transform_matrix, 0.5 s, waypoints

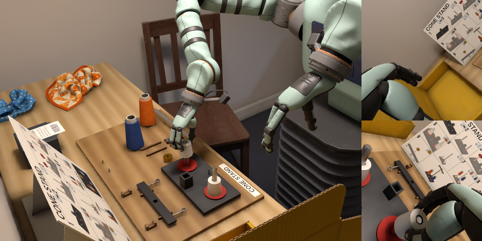R 515 -112 109, 0 0 -100, 96 29 0, 28, tips 12 18 104, 20 59 105, 5 59 105. L 499 269 359, 0 0 -100, -100 0 0, 81, tips 13 10 103, 18 -89 104, 3 -90 105. Base. Camera 892 671 747, -36 -76 -54, -88 46 -6
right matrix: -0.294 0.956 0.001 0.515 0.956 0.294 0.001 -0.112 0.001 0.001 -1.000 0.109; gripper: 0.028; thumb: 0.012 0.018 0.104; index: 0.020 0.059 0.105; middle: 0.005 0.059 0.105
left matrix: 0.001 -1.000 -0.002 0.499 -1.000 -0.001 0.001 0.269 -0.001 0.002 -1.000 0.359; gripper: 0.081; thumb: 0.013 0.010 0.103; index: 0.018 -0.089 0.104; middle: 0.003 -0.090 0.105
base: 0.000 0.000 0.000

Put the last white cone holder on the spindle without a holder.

right matrix: -0.293 0.956 0.002 0.515 0.956 0.293 0.003 -0.112 0.002 0.003 -1.000 0.068; gripper: 0.013; thumb: 0.014 0.029 0.102; index: 0.019 0.054 0.104; middle: 0.005 0.054 0.103
left matrix: 0.001 -1.000 -0.002 0.500 -1.000 -0.001 -0.001 0.269 0.001 0.002 -1.000 0.359
